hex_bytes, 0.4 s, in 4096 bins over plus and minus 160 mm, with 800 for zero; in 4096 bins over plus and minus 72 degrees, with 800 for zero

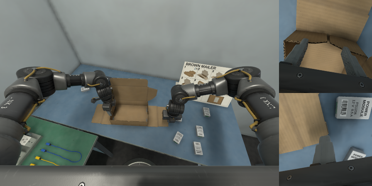R 203 693 305, 5 100 7, 100 -5 -6, 0. L -203 672 379, 0 100 -1, 6 1 100, 70. Base. Head 0 52. Camera 752, 0 79 62, 100 0 0

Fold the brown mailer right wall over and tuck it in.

74E8D090F7EE7A47FAFF78008008008008008005CE800800800800800
